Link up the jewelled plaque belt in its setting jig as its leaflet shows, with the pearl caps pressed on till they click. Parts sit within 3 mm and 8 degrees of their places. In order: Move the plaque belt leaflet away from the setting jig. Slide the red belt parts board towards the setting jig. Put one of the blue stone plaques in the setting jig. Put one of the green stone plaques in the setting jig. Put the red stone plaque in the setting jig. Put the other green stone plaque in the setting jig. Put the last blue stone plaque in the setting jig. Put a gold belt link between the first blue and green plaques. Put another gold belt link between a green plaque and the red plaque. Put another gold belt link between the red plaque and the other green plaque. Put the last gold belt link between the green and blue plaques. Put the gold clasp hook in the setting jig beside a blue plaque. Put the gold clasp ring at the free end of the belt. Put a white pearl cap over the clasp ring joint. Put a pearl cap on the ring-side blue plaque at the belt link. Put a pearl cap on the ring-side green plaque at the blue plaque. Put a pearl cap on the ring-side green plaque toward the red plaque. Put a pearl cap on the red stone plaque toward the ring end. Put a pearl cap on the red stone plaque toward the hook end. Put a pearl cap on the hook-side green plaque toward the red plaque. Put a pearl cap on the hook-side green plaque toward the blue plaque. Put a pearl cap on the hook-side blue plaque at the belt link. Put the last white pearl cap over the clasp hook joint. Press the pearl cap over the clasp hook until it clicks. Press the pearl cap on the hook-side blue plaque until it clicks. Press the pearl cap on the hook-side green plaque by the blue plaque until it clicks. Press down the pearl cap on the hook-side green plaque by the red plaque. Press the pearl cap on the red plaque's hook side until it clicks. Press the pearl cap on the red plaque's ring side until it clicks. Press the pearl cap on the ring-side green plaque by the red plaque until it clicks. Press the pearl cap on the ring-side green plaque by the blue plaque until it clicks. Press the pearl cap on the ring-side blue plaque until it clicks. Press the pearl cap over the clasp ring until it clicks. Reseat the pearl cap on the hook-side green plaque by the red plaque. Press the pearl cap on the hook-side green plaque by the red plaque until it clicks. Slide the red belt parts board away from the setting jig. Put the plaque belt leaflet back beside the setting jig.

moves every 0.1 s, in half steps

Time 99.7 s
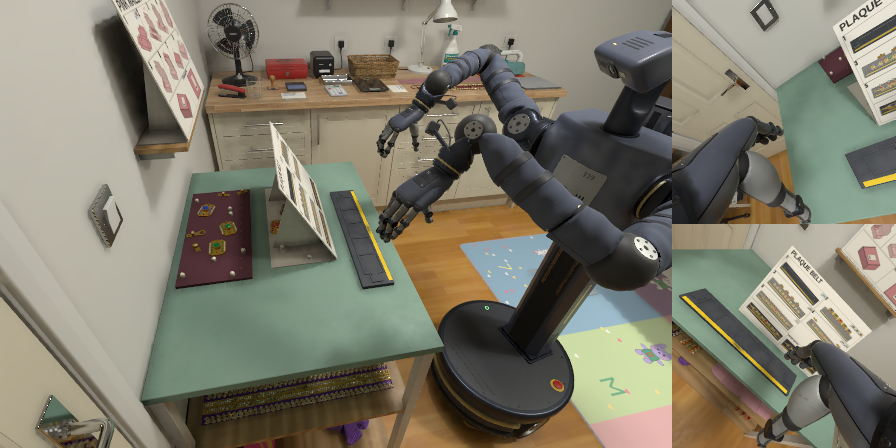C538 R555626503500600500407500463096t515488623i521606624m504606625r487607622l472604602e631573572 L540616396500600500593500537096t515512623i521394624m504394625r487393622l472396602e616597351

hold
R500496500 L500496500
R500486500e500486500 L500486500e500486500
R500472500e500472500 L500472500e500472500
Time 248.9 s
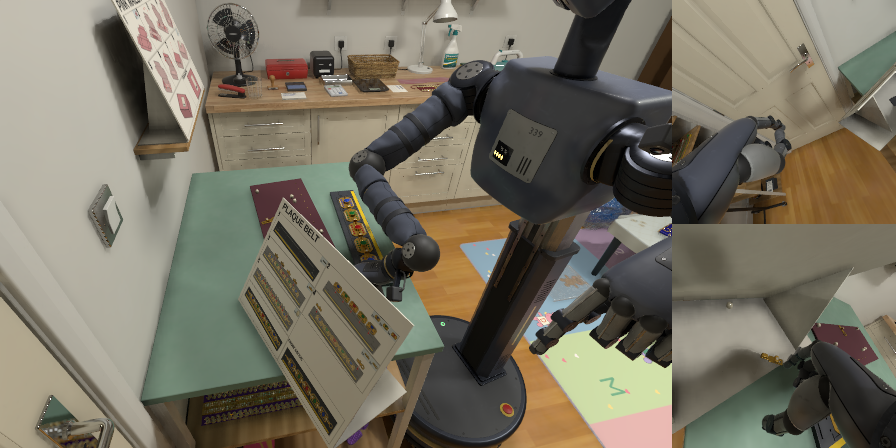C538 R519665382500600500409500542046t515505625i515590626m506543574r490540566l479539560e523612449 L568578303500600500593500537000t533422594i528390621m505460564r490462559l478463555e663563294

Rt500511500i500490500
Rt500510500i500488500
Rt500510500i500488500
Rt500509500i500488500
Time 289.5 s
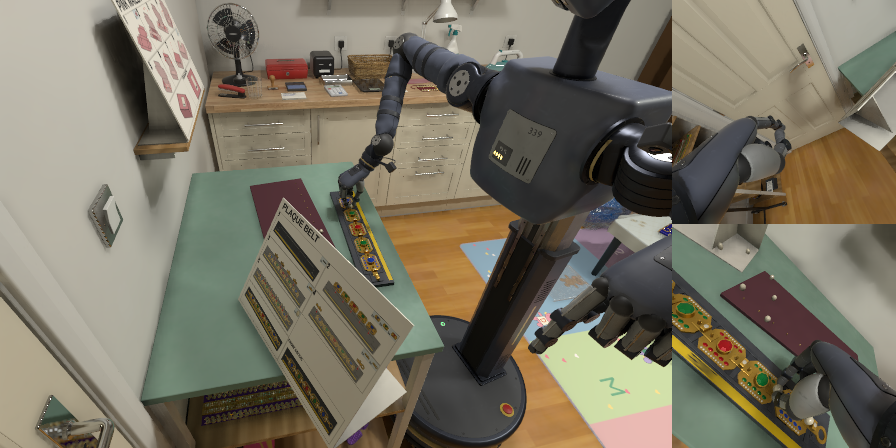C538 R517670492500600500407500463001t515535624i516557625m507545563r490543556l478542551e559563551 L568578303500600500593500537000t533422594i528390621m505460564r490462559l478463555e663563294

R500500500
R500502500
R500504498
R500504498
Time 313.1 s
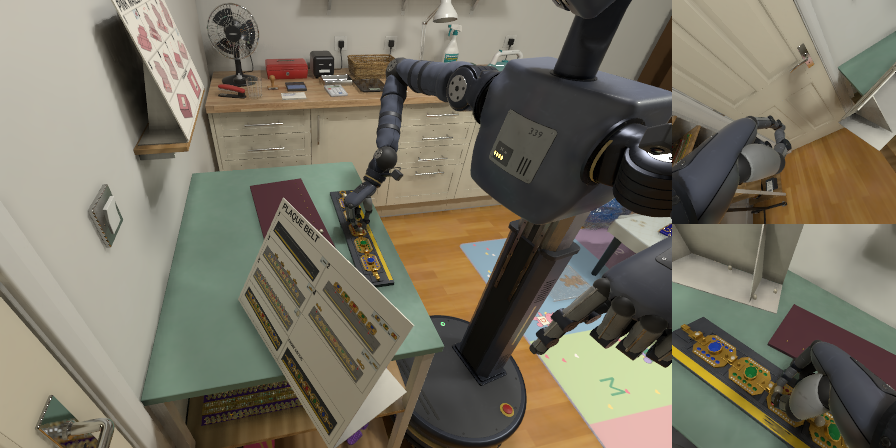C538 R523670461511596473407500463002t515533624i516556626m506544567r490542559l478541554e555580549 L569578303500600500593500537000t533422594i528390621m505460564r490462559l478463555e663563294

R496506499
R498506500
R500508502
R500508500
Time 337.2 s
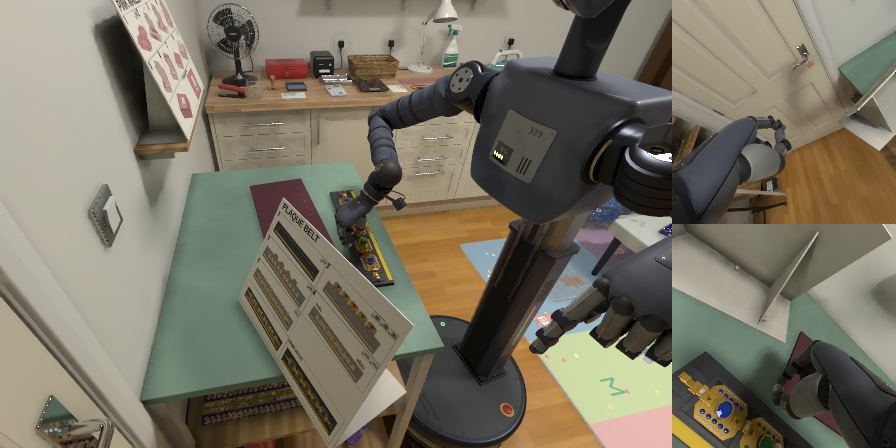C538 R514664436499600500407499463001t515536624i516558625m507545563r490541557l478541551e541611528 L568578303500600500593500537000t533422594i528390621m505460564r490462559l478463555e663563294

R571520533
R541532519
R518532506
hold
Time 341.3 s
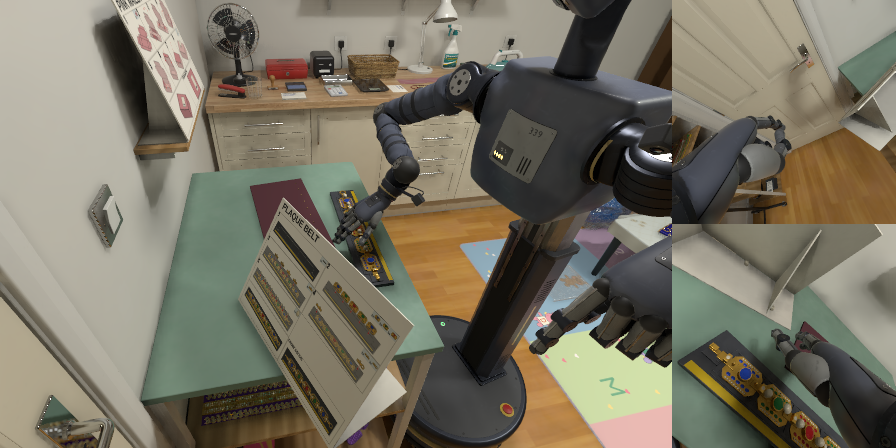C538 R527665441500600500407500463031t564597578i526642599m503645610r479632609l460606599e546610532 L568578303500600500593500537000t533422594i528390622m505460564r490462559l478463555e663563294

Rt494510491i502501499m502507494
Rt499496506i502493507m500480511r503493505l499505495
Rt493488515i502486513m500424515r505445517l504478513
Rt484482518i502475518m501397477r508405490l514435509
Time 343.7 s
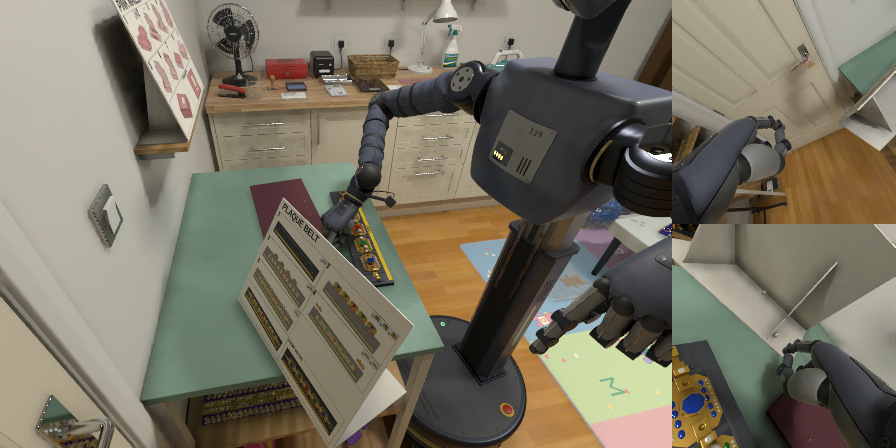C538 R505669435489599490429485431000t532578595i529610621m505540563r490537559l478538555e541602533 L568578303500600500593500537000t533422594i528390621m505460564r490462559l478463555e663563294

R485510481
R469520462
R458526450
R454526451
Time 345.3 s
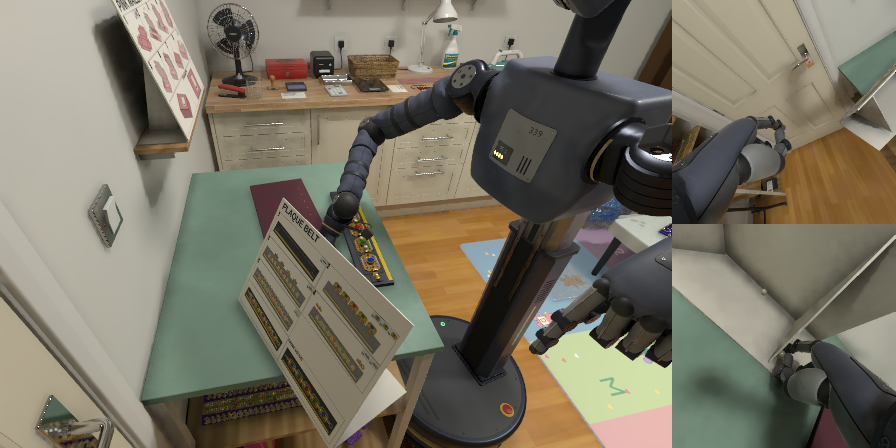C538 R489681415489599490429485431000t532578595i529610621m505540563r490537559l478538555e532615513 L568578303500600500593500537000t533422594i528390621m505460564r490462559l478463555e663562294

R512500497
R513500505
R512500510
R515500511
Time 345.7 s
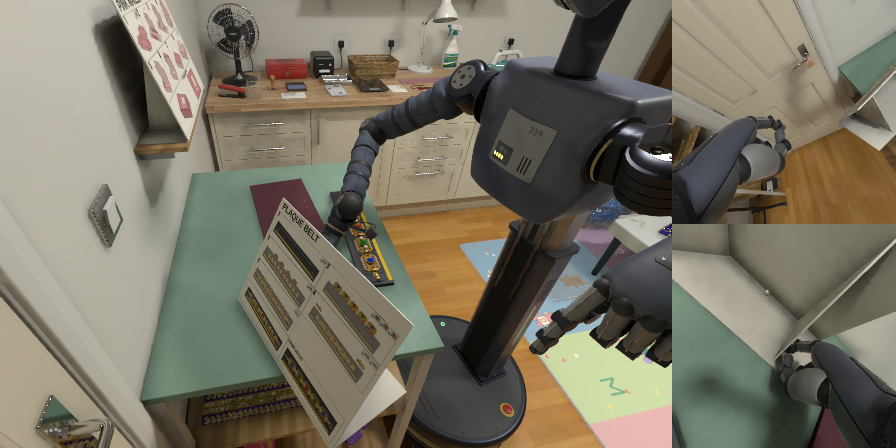C538 R492681416489599490429485431000t532578595i529610621m505540563r490537559l478538555e533616514 L568578303500600500593500537000t533422594i528390622m505460564r490462559l478463555e663562294

R517500513
R517500513
R517500513
R517500513
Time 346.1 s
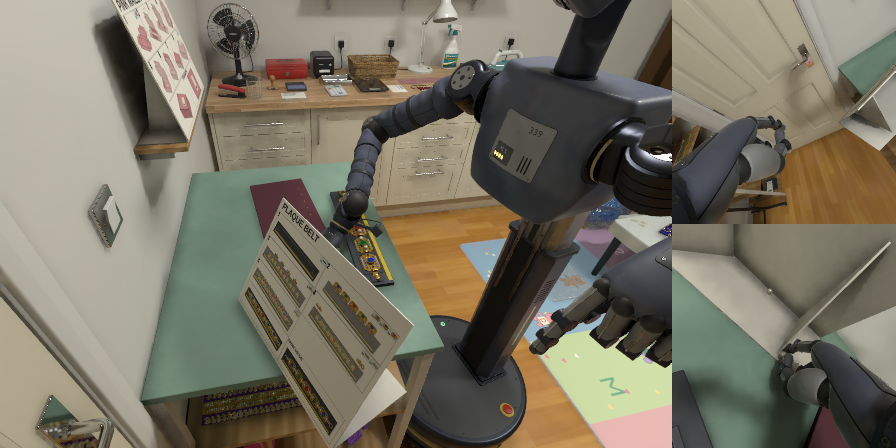C538 R495681418489599490429485431000t532578595i529610621m505540563r490537559l478538555e535616517 L568578303500600500593500537000t533422594i528390622m505460564r490462559l478463555e663562294

R517500511
R515498511
R508492507
R502482502
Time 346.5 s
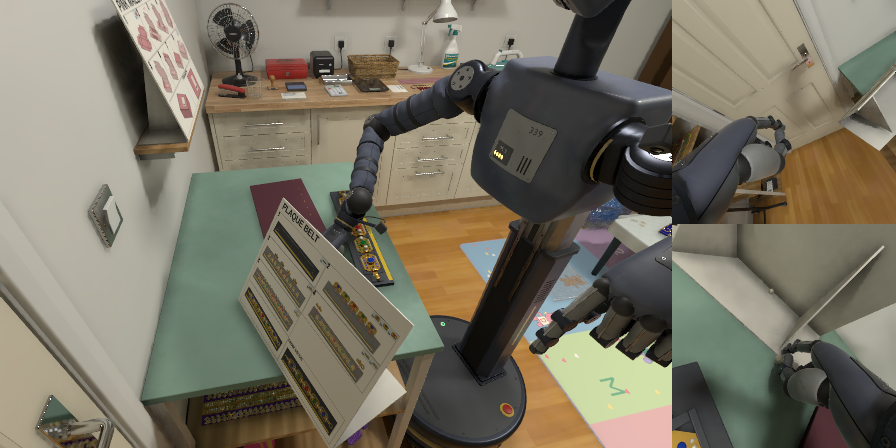C538 R498680420489599490429485431000t532578595i529610621m505540563r490537559l478538555e537615519 L568578303500600500593500537000t533422594i528390622m505460564r490462559l478463555e663562294

R505474505
R516468515
R529468528
R541472538
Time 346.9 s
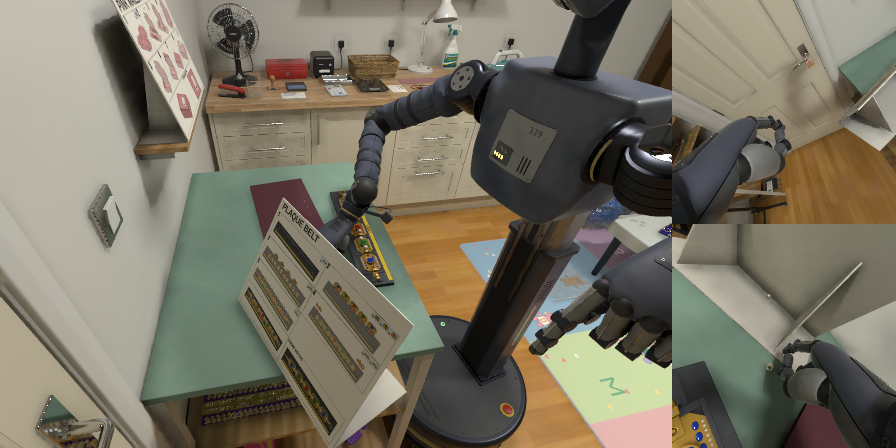C538 R503673424489599490429485431000t532578595i529610621m505540563r490537559l478538555e538612523 L568578303500600500593500537000t533422594i528390621m505460564r490462559l478463555e663562294

R546476543e518468545
R546478543
R541480538
R533484529
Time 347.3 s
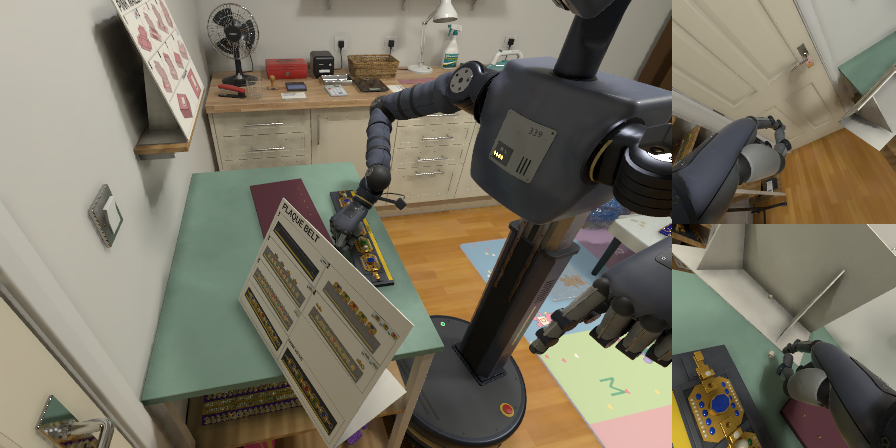C538 R512669433489599490429485431000t532578595i529610621m505540563r490537559l478538555e542605532 L568578303500600500593500537000t533422594i528390621m505460564r490462559l478463555e663563294

R520490518
hold
hold
hold
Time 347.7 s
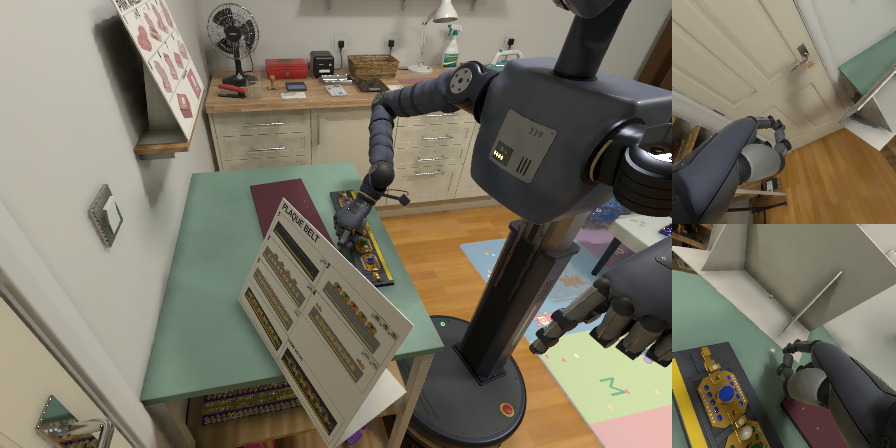C538 R513668435489599490429485431000t532578595i529610621m505540563r490537559l478538555e544603535 L568578303500600500593500537000t533422594i528390622m505460564r490462559l478463555e663563294

hold
hold
Rt500494508i498499501m500500501
Rt497472524i493498502m501501504r500501501
Rt491444531i491497502m501502507r500501503l500500501
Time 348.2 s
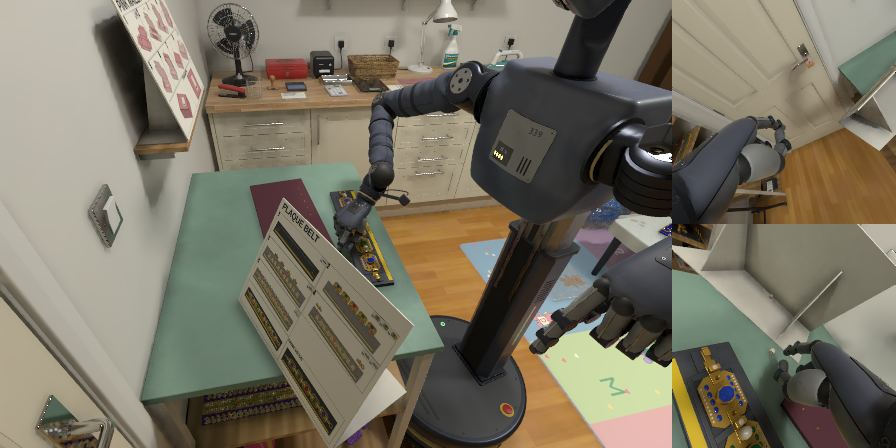C538 R513668435489599490429485431000t531563611i525610622m506540566r490538560l478538555e544603535 L568578303500600500593500537000t533422594i528390621m505460564r490462559l478463555e663563294

Rt487422521i492496502m501501506l501501503
Rt486442508i492497501m500503507r500502505l501500503
Rt490461496
Ri497499500r500501503l500500501
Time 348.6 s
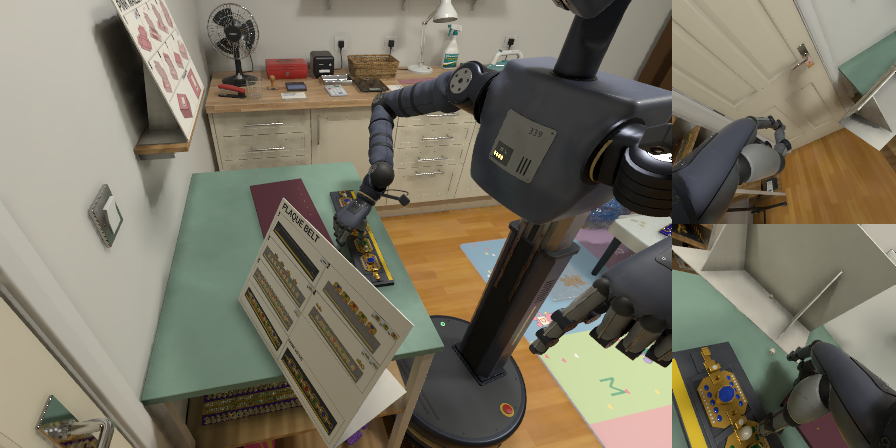C538 R513668435489599490429485431064t517496625i516606624m506543573r490540564l479538558e544603535 L568578303500600500593500537000t533422594i528390621m505460564r490462559l478463555e663563294

Rl500501501
R500500498500502500500t499505500i500496501r500500501l500501502
R494500493500506500500t500515501i500489501
R486498485502512498500t500517501i500488501
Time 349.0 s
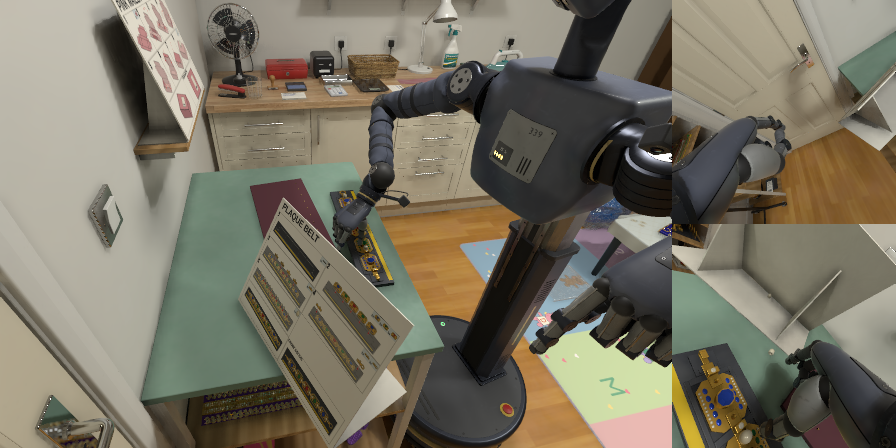C538 R513668434489599490427485433056t515499624i515596626m506544574r490540566l478539560e543604534 L568578303500600500593500537000t533422594i528390622m505460564r490462559l478463555e663563294

R479498478503520495500t500514501i500491500
R473496471503528493500t500514500i500490499
R472498467505532493500t500514500i500489500
R470498466505532493500t500513500i500489500
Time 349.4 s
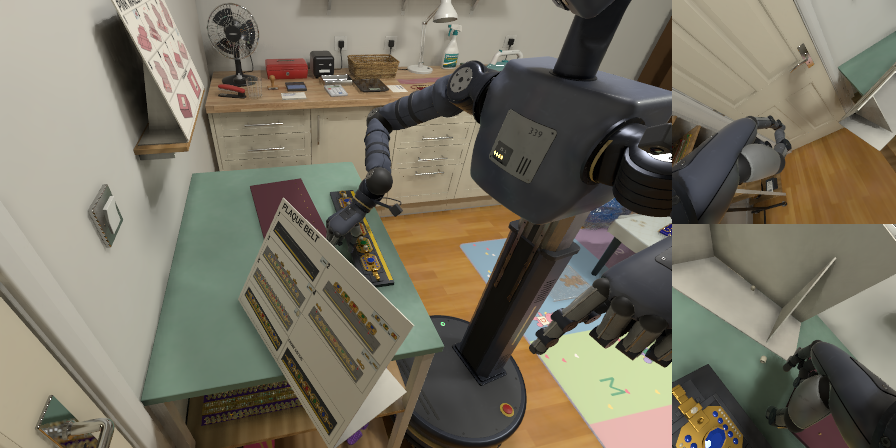C538 R507667427493600494414491449032t515516624i515583625m506544574r490540566l478539560e540612525 L568578303500600500593500537000t533422594i528390622m505460564r490462559l478463555e663563294

R470498466505532493500t500510500i500488500
R470498466505532493500t500508500i500488500e474530436
R470498466505530493500t500507500i500488500
R471498470505528493500t500501499i500497499l500500499
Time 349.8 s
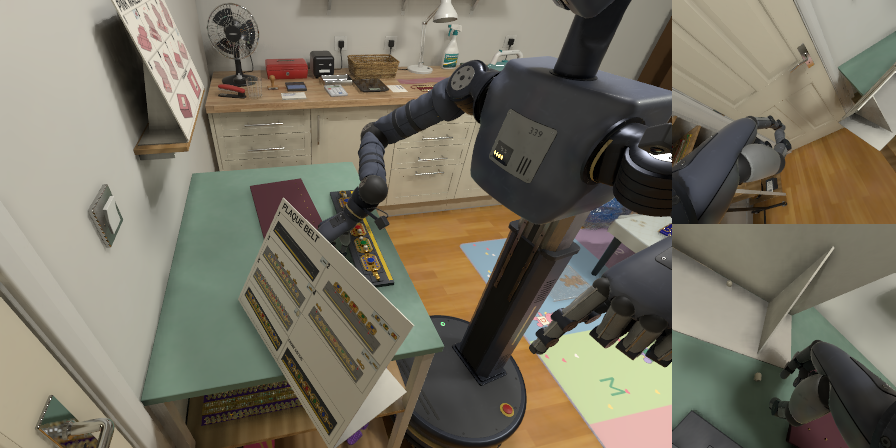C538 R501667421498600499405497470015t515526625i515569626m506544574r490540566l478539560e535619512 L568578303500600500593500537000t533422594i528390622m505460564r490462559l478463555e663563294

R478498476503524495500t501507498i501492498m500500498r500501498l501501498
R486498483502518498500t500499500i500498500m500499500r500501500l501500500
R492500492t500504500i500494500m500500499r500500499l501500500
Rt500506499i500493499m500500497r500500498l500500498
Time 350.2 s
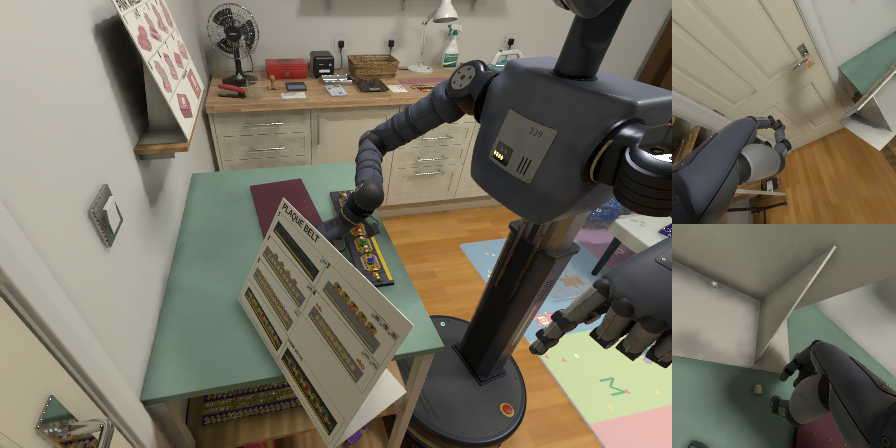C538 R498667417500600500402500480010t515529624i516564625m506543573r490540565l479539559e533622503 L568578303500600500593500537000t533422594i528390622m505460564r490462559l478463555e663563294

Rt500500501i499500500m500500501r500500501l500500501
Rt500501500i500499500r500500501l500500501
R502500500500502500500t500496501i499504501m500500502r500500502
R502500500496516501500m500500501
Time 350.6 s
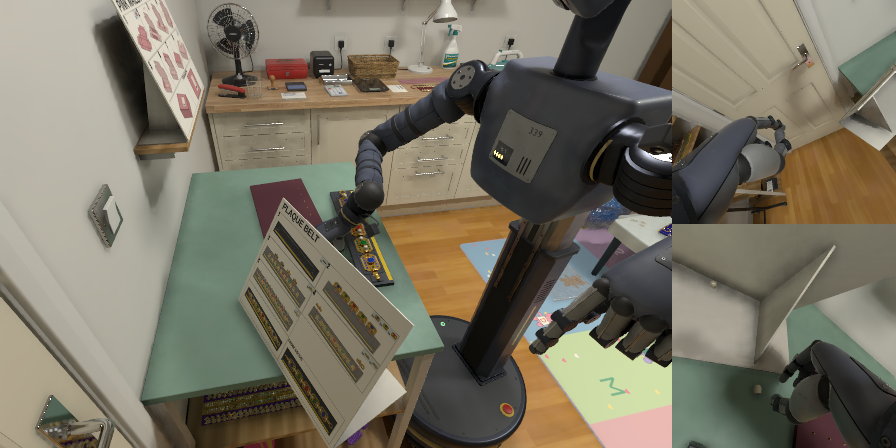C538 R498667417499600500402499482009t515530624i515564625m506543574r490540566l479539559e533622503 L568578303500600500593500537000t533422594i528390621m505460564r490462559l478463555e663563294

R502500498490532502500
R503504495487548505500
R503506495485560505500
R505508493483564506500e524538454
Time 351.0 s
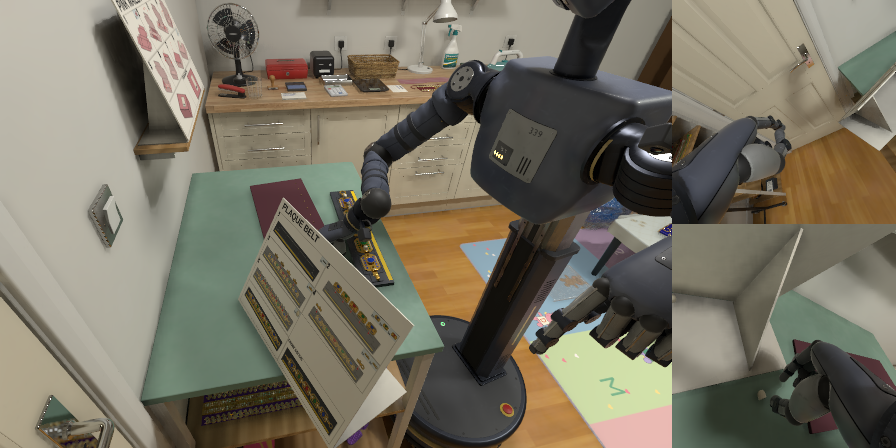C538 R498668416496600491401497513011t515528624i515565625m506543574r490540566l479539559e537629497 L568578303500600500593500537000t533422594i528390622m505460564r490462559l478463555e663563294

R503508493481564506500e524536452
R505508493481564506500e528536449
R505510495483564506500e531534446
R503510495485560505500e529528448
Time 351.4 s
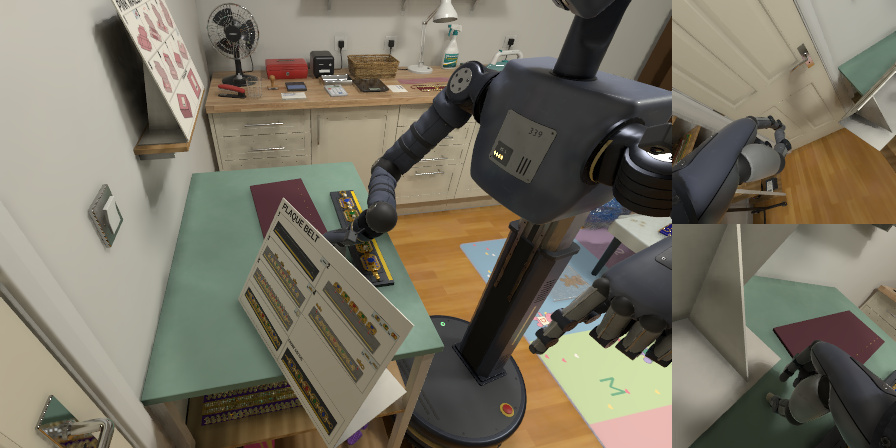C538 R499669415483597482421498562011t515528624i515565625m506543574r490540566l479539559e543636487 L568578303500600500593500537000t533422594i528390621m505460564r490462559l478463555e663563294

R503514495487550505500e527522455
R503526495493530504500e521516473
R502540498
R500540500
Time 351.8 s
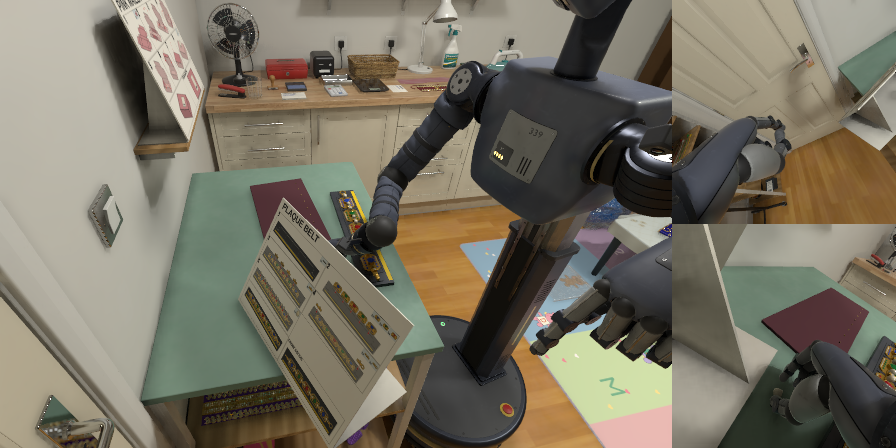C538 R499676414478596481434500575011t515528624i515565625m506543574r490540566l479539559e547640481 L568578302500600500593500537000t533422594i528390622m505460564r490462559l478463555e663563294

R500530500
hold
hold
R500504500
hold
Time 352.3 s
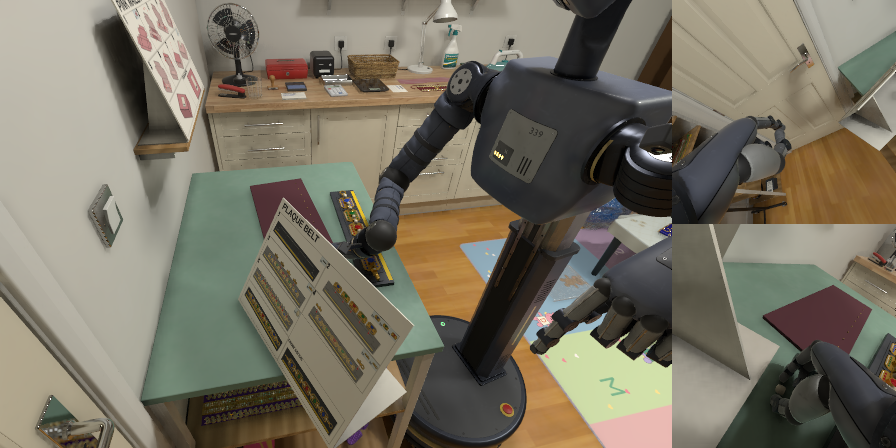C538 R499678414478595481434500575010t515529624i515565625m506543574r490540566l479539559e548640481 L569578303500600500593500537000t533422594i528390621m505460564r490462559l478463555e663563294

Rt499503500i500496500
Rt499504500
Ri500495500
Rt500505500i501495500
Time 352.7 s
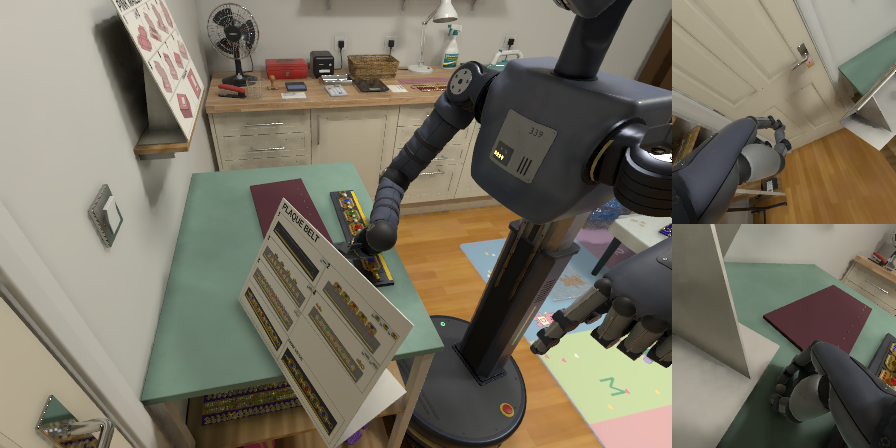C538 R499678413478595480434500575007t515531624i515561625m506543574r490540566l479539559e549640481 L569578303500600500593500537000t533422594i528390621m505460564r490462559l478463555e663563294

Rt500505500i501495500
Rt500505500i501495500
Rt499506500i500495500
Rt500505500i500499500
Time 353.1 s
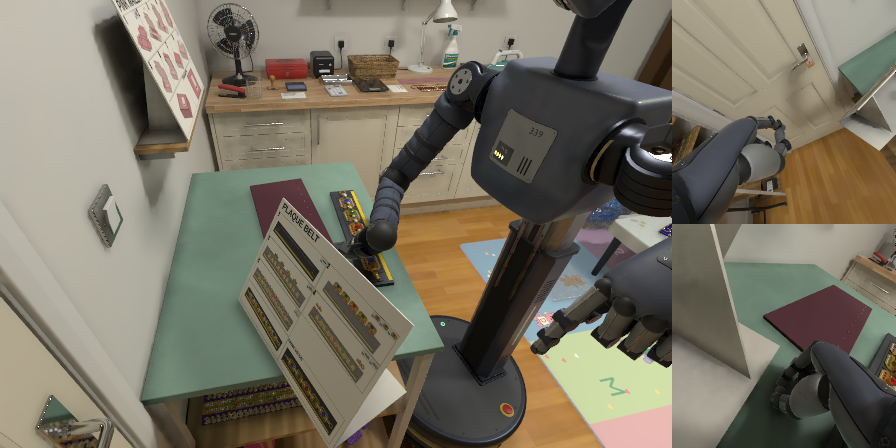C538 R499678413478595480434500575003t515532625i516557626m506543574r490540566l479539559e549640481 L569578303500600500593500537000t533422594i528390622m505460564r490462559l478463555e663563294

Rt500506498i500496498m500500499
Rt500511496i501492496m500500497r500500497l500500498
Ri501491497l501500497
Rt500511497m500500497r500500497
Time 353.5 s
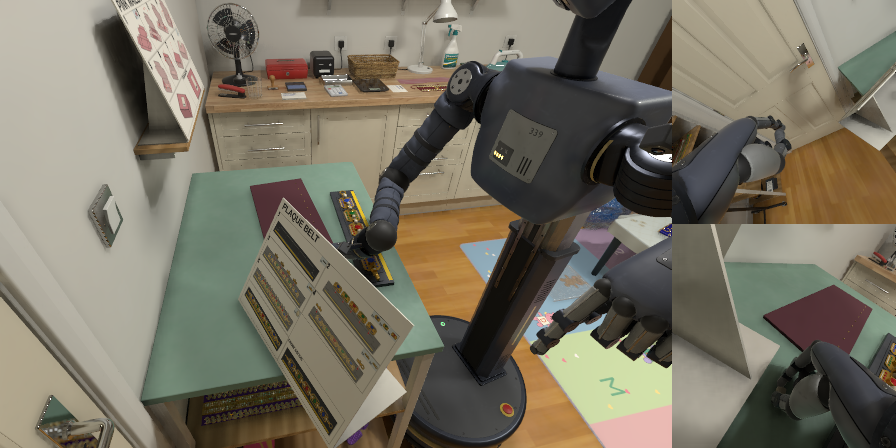C538 R499678413478595480434500575001t516534625i516556625m506543572r490540564l479539558e549640481 L569578303500600500593500537000t533422594i528390622m505460564r490462559l478463555e663563294

R499502504m500500497r500500497l501501497
R497488507m500500497r500500497
R496468511m500500497r500500497l500500498
R493452524500496500500i502491497m500500497r500500497l500500498
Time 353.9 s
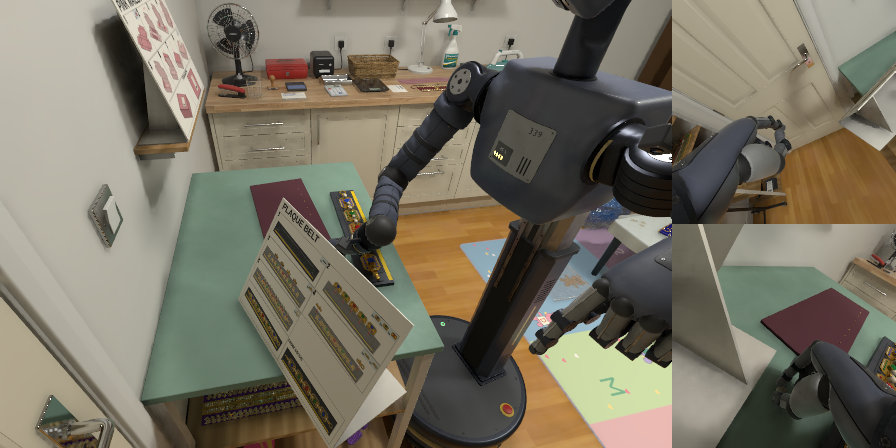C538 R499674415478596480434500575000t515535624i516556626m506543568r491540560l479540555e548640481 L568578303500600500593500537000t533422594i528390622m505460564r490462559l478463555e663563294

R490448537500486500500e480480548
R483464543500466500500m500500497r500501497l500501498e479470579
R479482544500448500500e482462602
R479494544500440500500m500500497r499501498l500501498e488452613
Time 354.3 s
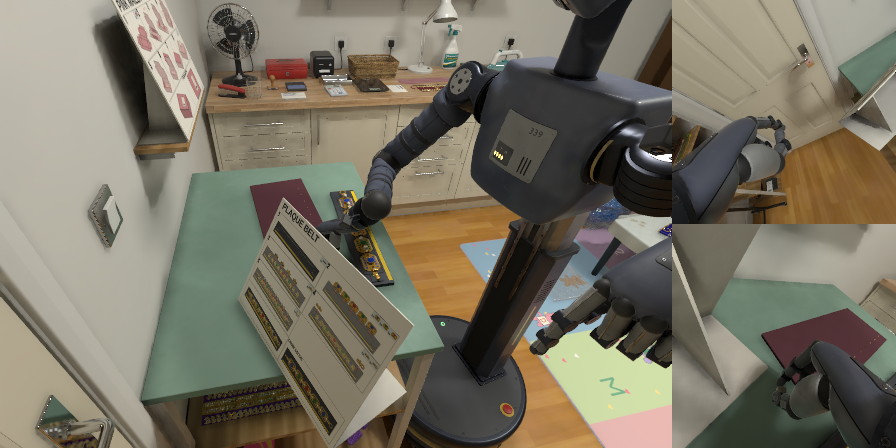C538 R495667424484596476416500554000t515535624i517556626m506544565r491541557l479540552e544634497 L568578303500600500593500537000t533422594i528390622m505460564r490462559l478463555e663563294

R479496544500438500500
R479496542500436500500
R477498542498436500500t502508498m500501499r500502499l500501499
R477498542498436498500
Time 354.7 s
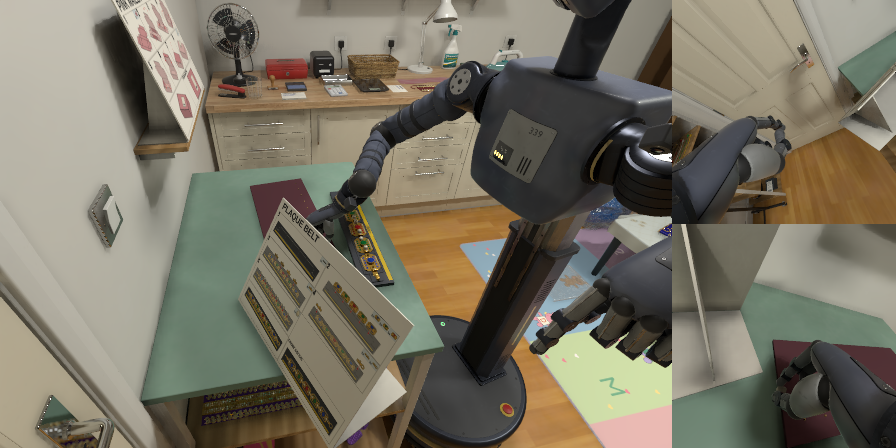C538 R491667432497596471401500510000t515535625i517556626m506544563r490542556l478542551e543621519 L568578303500600500593500537000t533422594i528390622m505460564r490462559l478463555e663563294

R477498542500436498500
R476498540500438500500
R478500538498442500500
R482508529498458500500
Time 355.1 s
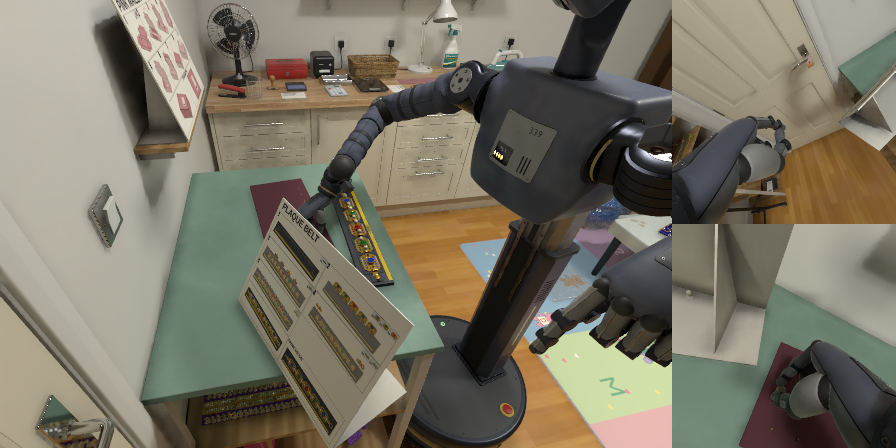C538 R487667441509596473405500467000t515535625i517556626m506545563r490543556l478542550e542605532 L568578303500600500593500537000t533422594i528390621m505460564r490462559l478463555e663563294

R488520519498476500500
R495534507
R498538502
R502536500e498510492
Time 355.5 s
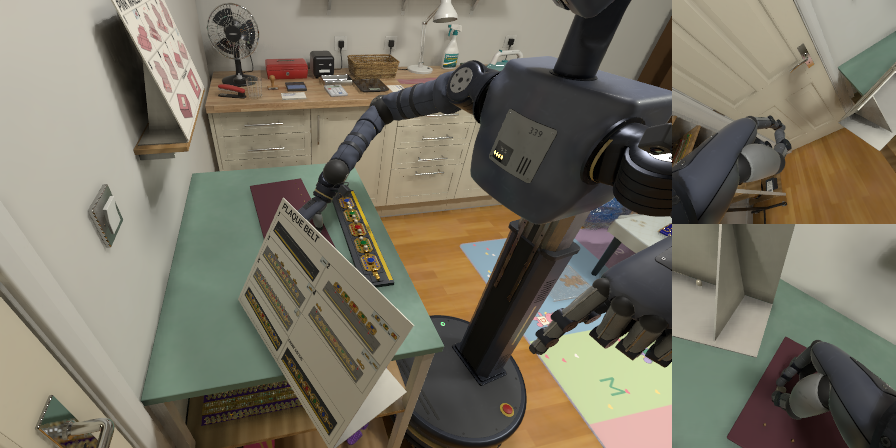C538 R486673442511596473408500461000t515535625i517556626m506545563r490543556l478542550e542604532 L568578303500600500593500537000t533422594i528390621m505460564r490462559l478463555e663563294

R500526500500500500500e497506495
R498512500t502509497
hold
hold
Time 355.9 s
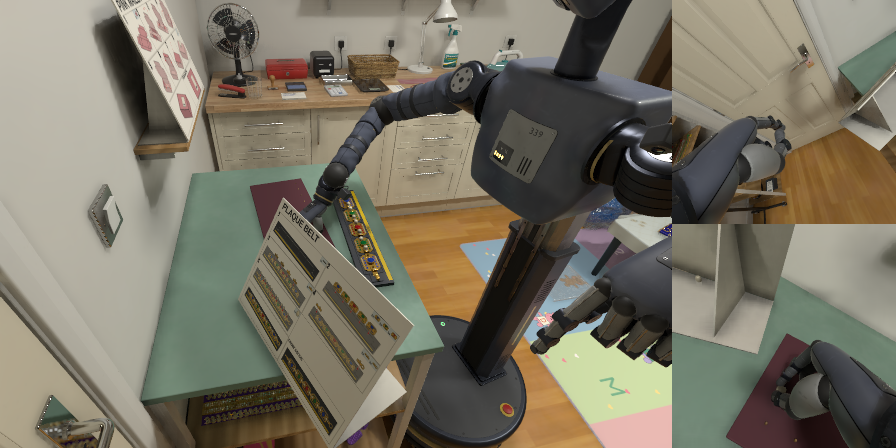C538 R486675442511596473408500461000t516535624i517556626m506545563r490543556l478542550e541605532 L569578303500600500593500537000t533422594i528390622m505460564r490462559l478463555e663563294

hold
Rt501505499i500496499
Rt500501500i500501500
Rt500499500i500501500
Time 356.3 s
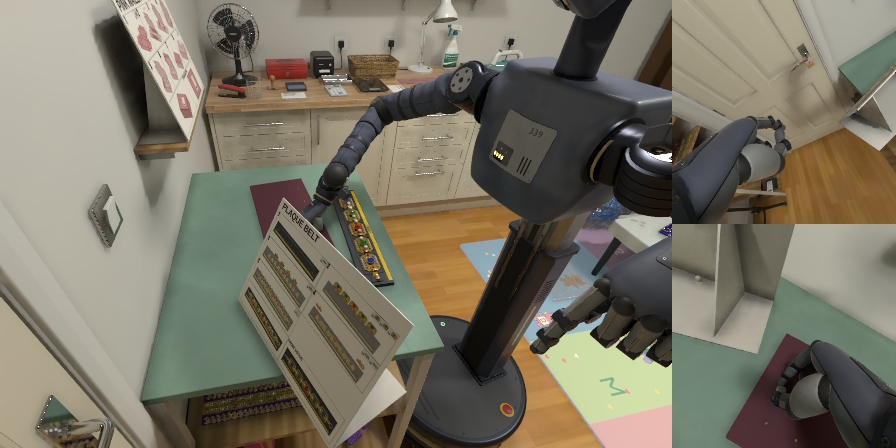C538 R486675442511596473408500461001t516535625i517557626m506545563r490543556l478542550e541605532 L569578303500600500593500537000t533422594i528390622m505460564r490462559l478463555e663563294

Rt500497500i500502500
Rt500495500i500503500
Rt499492500i499508499m500500502r500499502l500499501
R502504500t499491500i498509499m500497504r500497503l501498505
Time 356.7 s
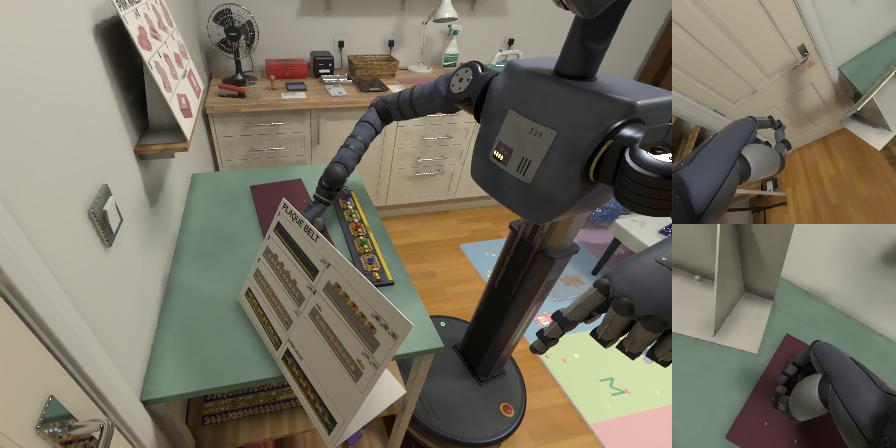C538 R486676442511596473408500461006t516532624i516562625m506544564r490542557l478541551e541605532 L568578303500600500593500537000t533422594i528390621m505460564r490462559l478463555e663563294

Ri498509499m500499507r500498506l500499504
Rt498492501i499503500m500500504r500499504l501498504
Rt499496501i500499501m500501507r500500507l500499505
Rt499502500i500498500r500500505l501499504
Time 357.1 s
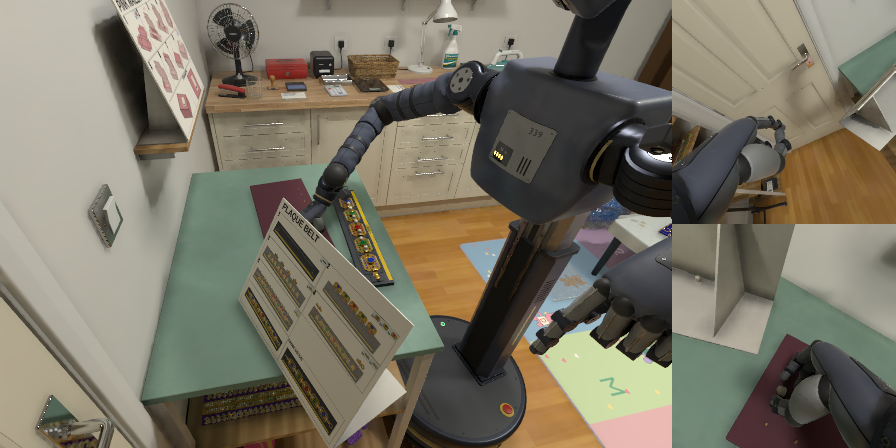C538 R486675442511596473408499461012t516528624i515567625m507543571r490540564l478539557e541605532 L568578303500600500593500537000t533422594i528390622m505460564r490462559l478463555e663563294

Rt500507499i501494499m500500501r500500501l500500501
R502494502t500509498i501492498m500500497r500500497l501501497
R499474504502500500500l501500497
R495462505509500502500m500500497r500500497l501501498
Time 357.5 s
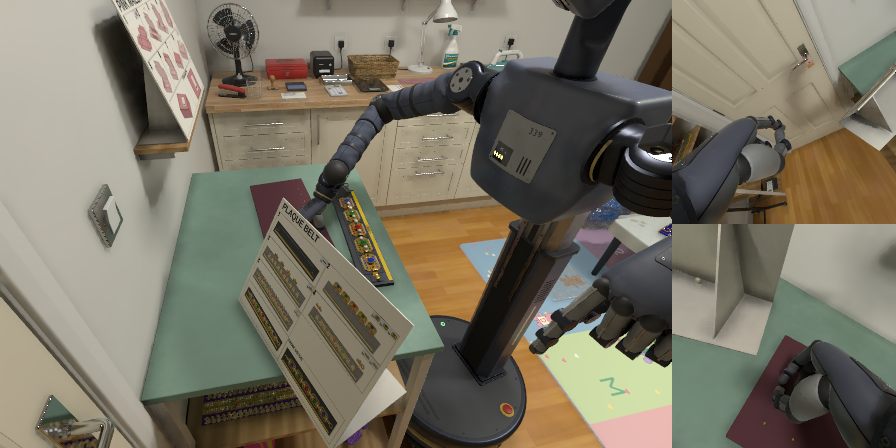C538 R486672443511596474408500461001t516536622i516560624m507543570r490540562l479539556e541604532 L568578303500600500593500537000t533422594i528390621m505460564r490462559l478463555e663563294

R497464507520502508500t499493502i499505502m500500504r500500502l500499504
R499470506527502512500r500500502l500500504
R497472507529502512500
R495476507525502511500r500500502l500500501
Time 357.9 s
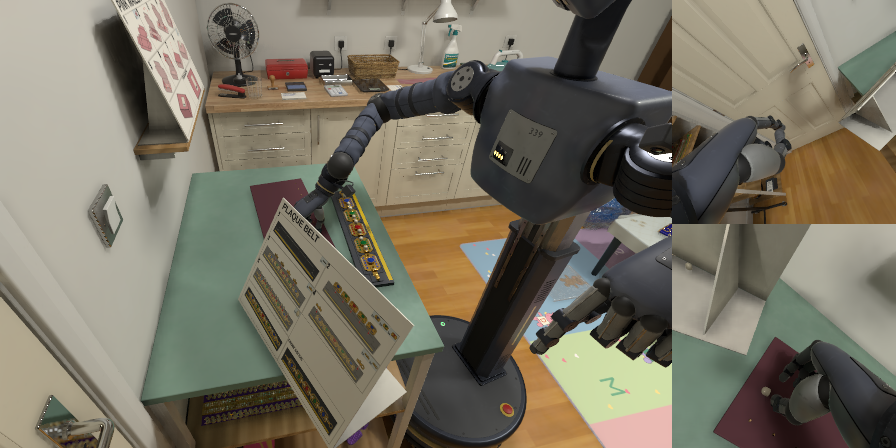C538 R485667445504599490407500462010t515529624i515565626m507543573r490540564l479539559e539603531 L569578303500600500593500537000t533422594i528390622m505460564r490462559l478463555e663563294

R497484505520502508500
R499490504513502505500r500500502
hold
hold
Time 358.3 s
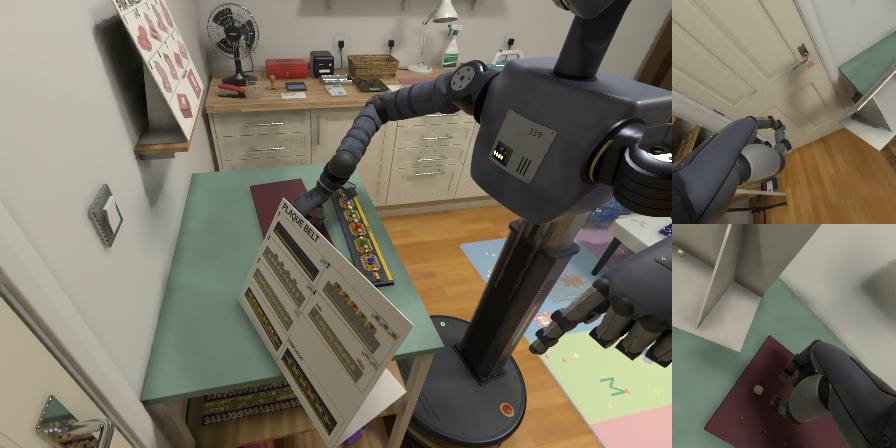C538 R485664446500600500407500463011t515528624i515566626m507543574r490540566l479539560e538603530 L568578303500600500593500537000t533422594i528390622m505460564r490462559l478463555e663563294

hold
R501500496509500502500
R503502493518502506500
R504504489526502508500
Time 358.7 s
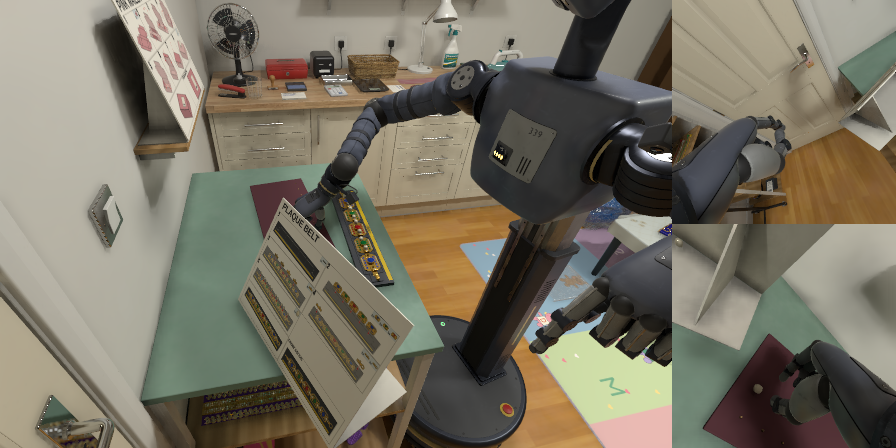C538 R485664446498600506407500464011t515528624i515566626m507543574r490540566l479539560e537605527 L568578303500600500593500537000t533422594i528390621m505460564r490462559l478463555e663563294

R504506489531502511500
R503506487534502513500
R504506489536504513500
R504508489535504511500
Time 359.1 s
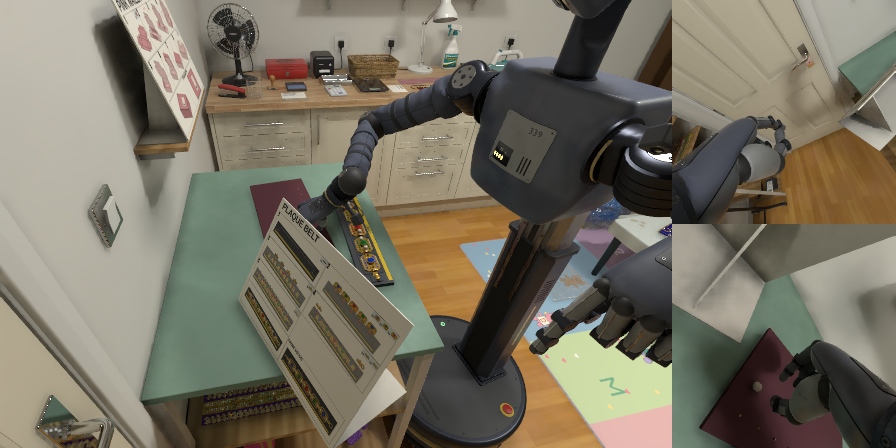C538 R485666444489594533406501466011t515528624i515566626m507543574r490540566l479539560e532612517 L568578303500600500593500537000t533422594i528390621m505460564r490462559l478463555e663563294

R504508489535504511500
R504508489536502513500e479518441
R504508489536502513500
R504510489536504513500
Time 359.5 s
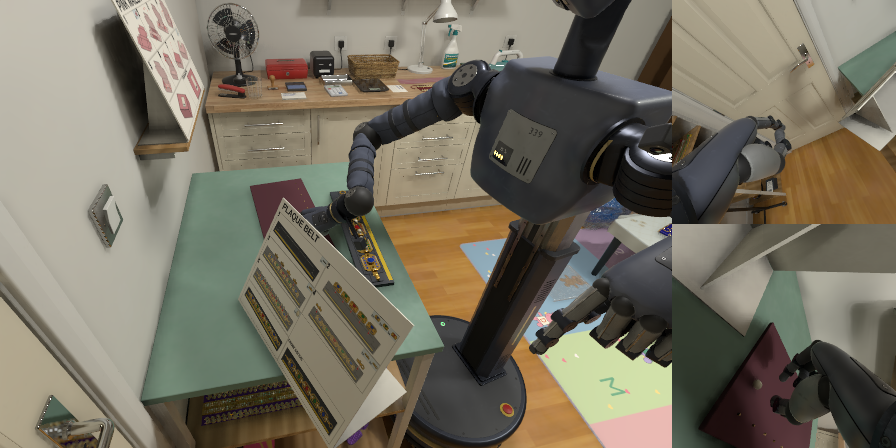C538 R486667443482581556405501469011t515528624i515566626m507543574r490540566l479539560e528616505 L568578303500600500593500537000t533422594i528390621m505460564r490462559l478463555e663563294

R504510489534504513500
R502512491529502512500
R503516493525502509500
R501528496
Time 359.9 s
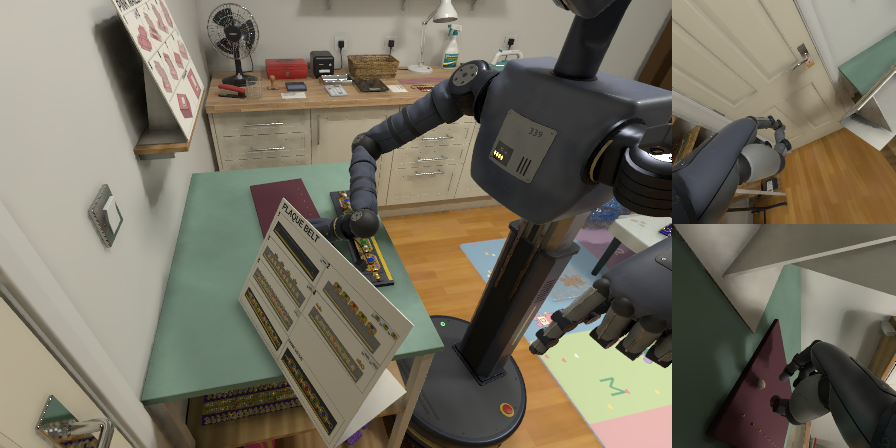C538 R486669442478568570404500471011t515528624i515566626m507543574r490540566l479539560e527620494 L568578303500600500593500537000t533422594i528390622m505460564r490462559l478463555e663563294

R502538498504500501500
R500538500
R500528500
R502516500
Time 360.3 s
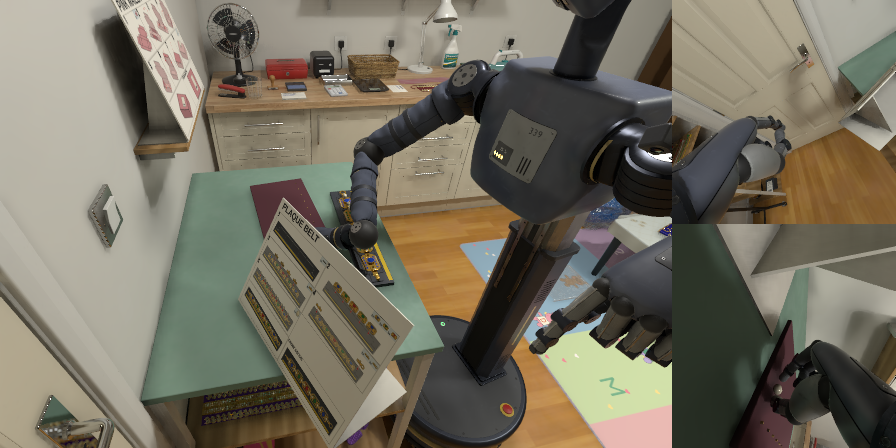C538 R486676441478566572404500471011t515528624i515566626m507543574r490540566l479539560e528623491 L568578303500600500593500537000t533422594i528390621m505460564r490462559l478463555e663563294

R502506500
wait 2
Rt501504500i501494500
Rt501505500i501493500
hold
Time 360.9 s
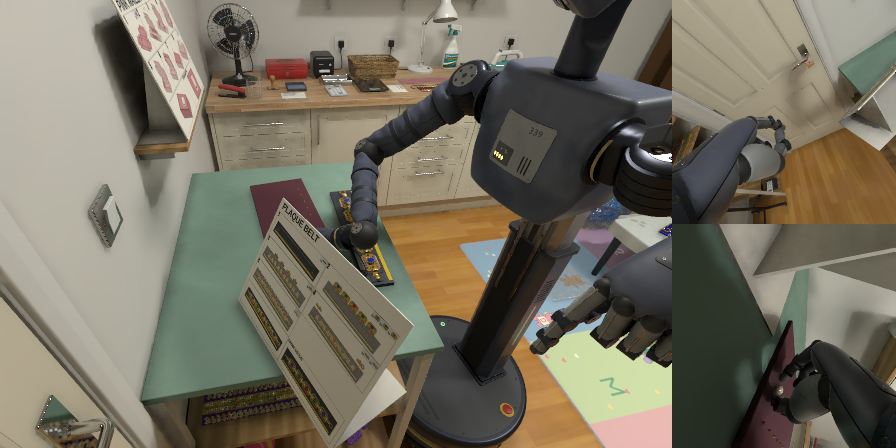C538 R486676441478566572404499471009t514530624i515565626m507543574r490540566l479539560e529623491 L569578303500600500593500537000t533422594i528390621m505460564r490462559l478463555e663563294

Rt500505500i501490499
Rt500505500i501490499
Ri501489499
Rt501505500i502488498
